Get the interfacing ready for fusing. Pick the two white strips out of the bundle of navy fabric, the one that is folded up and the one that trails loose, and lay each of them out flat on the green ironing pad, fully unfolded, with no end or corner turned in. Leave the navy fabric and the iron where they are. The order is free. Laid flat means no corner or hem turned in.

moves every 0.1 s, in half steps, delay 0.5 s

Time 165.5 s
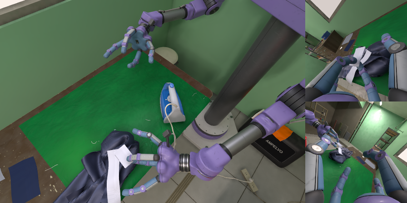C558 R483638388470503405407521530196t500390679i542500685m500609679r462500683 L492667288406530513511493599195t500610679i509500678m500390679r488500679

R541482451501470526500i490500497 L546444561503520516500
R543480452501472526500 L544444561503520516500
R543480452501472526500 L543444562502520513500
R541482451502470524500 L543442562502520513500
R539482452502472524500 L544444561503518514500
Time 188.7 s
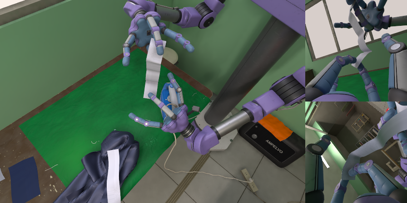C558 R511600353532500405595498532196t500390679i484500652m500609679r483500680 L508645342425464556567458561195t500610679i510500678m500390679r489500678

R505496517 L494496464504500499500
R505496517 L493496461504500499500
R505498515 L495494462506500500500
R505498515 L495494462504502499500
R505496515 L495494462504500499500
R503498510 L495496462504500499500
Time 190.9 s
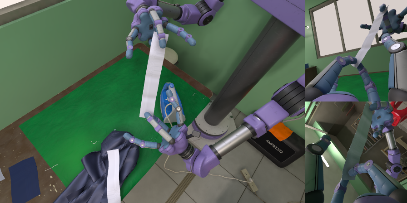C558 R513598360532500405595498532196t500390679i484500652m500609679r483500680 L505642319425459553567451556195t500610679i509500677m500390679r490500678

hold
Li507500500r493500500
Li507500501r493500501
Li507500501
hold
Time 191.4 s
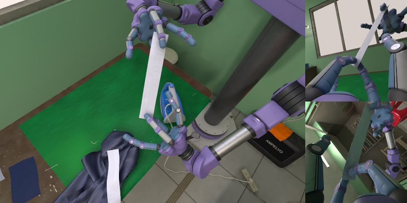C558 R513598360532500405595498532196t500390679i484500652m500609679r484500680 L505643319425459552567451556195t500610679i511500677m500390679r489500678

hold
hold
L512508491
L526514482
L531522473495498496500
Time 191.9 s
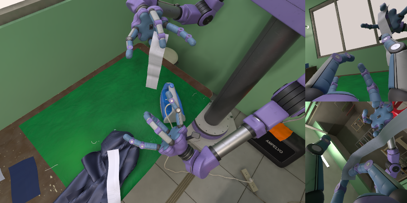C558 R513598360532500405595498532196t500390679i484500652m500609679r484500680 L505643319425459553567451556195t500610679i521500679m500390679r479500679

L525524471490496492500
L510524474482492485500
R497502501 L493518478475490480500
R483506505503506499500 L483516483473488480500
R465512509506512496500 L479516486473486480500
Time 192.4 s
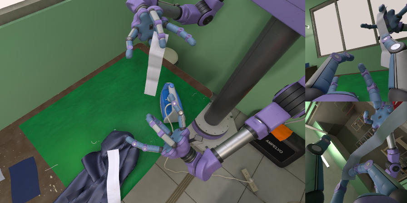C558 R513598360532500405595498532196t500390679i484500652m500609679r484500680 L508645316425460553566451557195t500610679i523500679m500390679r478500679

R447518513509516493500 L479516486471486479500
R434524517512520491500 L480514484471486479500
R427526518513524492500 L478514484471486479500
R427526520513526492500 L479514486474488478500
R427526520513526492500 L479516486474488478500
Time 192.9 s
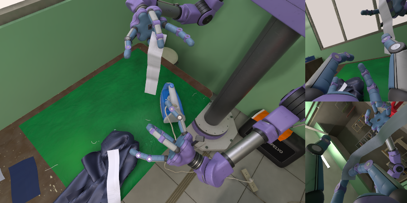C558 R511599360529501404596497529196t500390679i484500652m500609679r484500680 L507651310417481552554454571195t500610679i523500679m500390679r478500679

R427526518513524492500 L479516486471486479500
R426526518513524492500 L477514487471486479500
R426526518513526492500 L477514487471488479500
R426526518513526492500 L477516487472488477500
R427526518513526492500 L477516487472486477500
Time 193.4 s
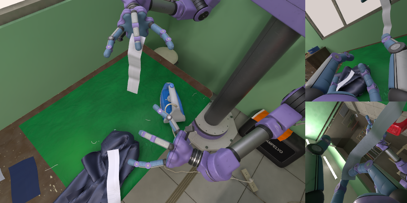C558 R493606365511510401599488510196t500390679i484500652m500609679r484500680 L502656306410510543537465586195t500610679i523500679m500390679r478500679

R426526518513526492500 L475518487474486478500
R426526518513526492500 L475522487475486476500
R426526516513524492500 L472526490480484474500
R426526518513524492500 L469528491483482470500
R426526516516526491500 L469532493490480469500
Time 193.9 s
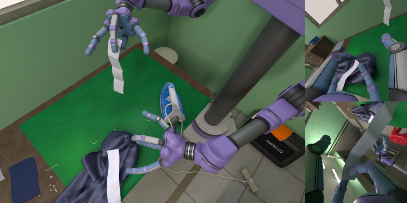C558 R472613370492522403597481487196t500390679i484500652m500609679r484500680 L496661302411537526522483596195t500610679i523500679m500390679r478500679

R426526516516526491500 L470534495494480468500
R428526516513526492500 L473530499497482473500
R431526515513524494500 L479524499497486478500
R443520511510520495500 L490514498
R457512508508514495500 L496504499
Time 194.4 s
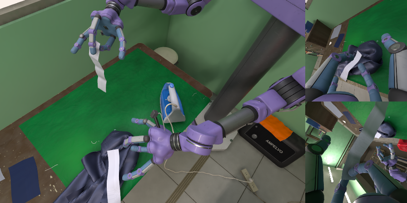C558 R452621375474535410590476465196t500390679i484500652m500609679r483500680 L489668298420559506506498600195t500610679i523500679m500390679r478500679

R479506505505508498500
R493502502
R500504500502502501500
R501500498
hold
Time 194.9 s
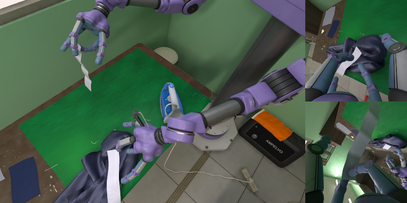C558 R434628379460546421580475446196t500390679i484500652m500609679r483500680 L484675297432573496494500600195t500610679i523500679m500390679r478500679

hold
hold
hold
hold
hold
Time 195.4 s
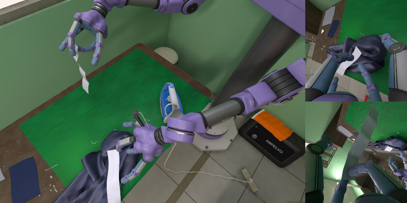C558 R433628379458548423579476443196t500390679i484500652m500609679r483500680 L484675297432573496494500600195t500610679i523500679m500390679r478500679

hold
hold
hold
R501518503
R503538503
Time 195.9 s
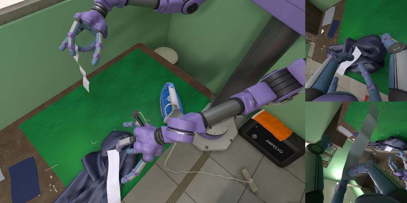C558 R433628379458548423579476443196t500390679i484500652m500609679r483500680 L484675297432573496494500600195t500610679i523500679m500390679r478500679

R504556506
R504560506
R507564509
R512564513
R522564521503500499500
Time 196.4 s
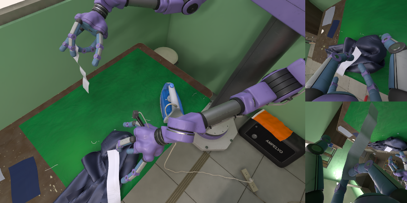C558 R433630379458548423579476443196t500390679i484500652m500609679r483500680 L484675297432573496494500600195t500610679i523500679m500390679r478500679

R528562527505500498500
R537562533505498498500
R542558537505498498500
R543556539505498498500
R543556539507498498500
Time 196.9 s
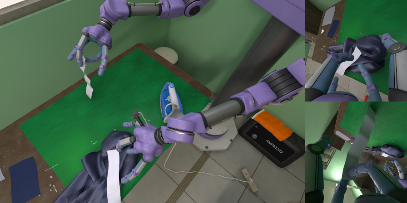C558 R435647382459548423579476443196t500390679i484500652m500609679r483500680 L484675297432573496494500600195t500610679i523500679m500390679r478500679

R545556540507496498500
R545556540
R543554539505498498500
R542552537505498498500
R541546534507496498500
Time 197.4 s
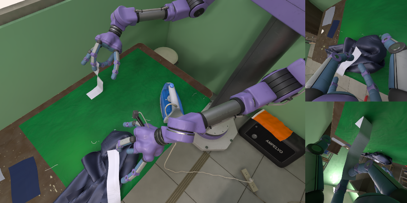C558 R445662391460553425579477443196t500390679i484500652m500609679r483500680 L484675297432573496494500600195t500610679i523500679m500390679r478500679

R539544533
R535536532504496499500
R533534531505496498500
R530530528506496500500
R531530526506496500500
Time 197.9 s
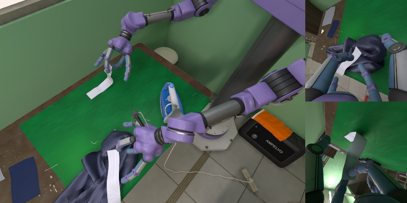C558 R457677401463557427580479443196t500390679i484500652m500609679r483500680 L484675297432573496494500600195t500610679i523500679m500390679r478500679

R529528525504496499500
R527526525504496499500
R527524525504496499500
R527524525504496499500
R525524524504498499500
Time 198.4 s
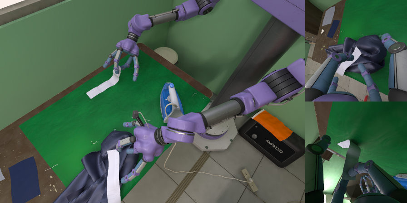C558 R466686410465561429582482445196t500390679i484500652m500609679r484500680 L484675297432573496494500600195t500610679i523500679m500390679r478500679

R522522521504498499500
R513512511
R505504504
hold
R500500500
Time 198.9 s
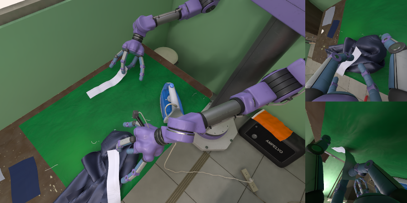C558 R474693416468564430583484447196t500390679i484500652m500609679r484500680 L484675297432573496494500600195t500610679i523500679m500390679r478500679

Ri506500508r493500500
Ri511500511
Ri511500511
Ri512500510r493500500
Ri513500510r493500500
Ri513500509r493500500
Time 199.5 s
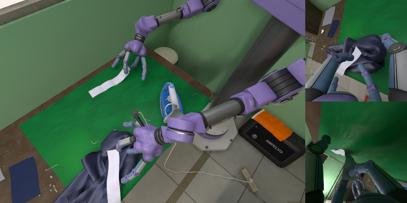C558 R476695418468565431584485447196t500390679i484500652m500609679r483500680 L484675297432573496494500600195t500610679i523500679m500390679r478500679

Ri514500509r493500500
Ri514500508r493500499
Ri513500507r493500499
Rr493500499
Rr492500500
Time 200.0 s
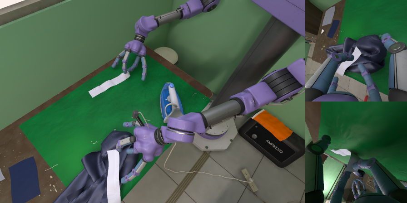C558 R476695418468565431584485447196t500390679i501500668m500609679r473500679 L484675297432573496494500600195t500610679i523500679m500390679r478500679

Rr491500500
Rr490500501
hold
R508500507
R518500515
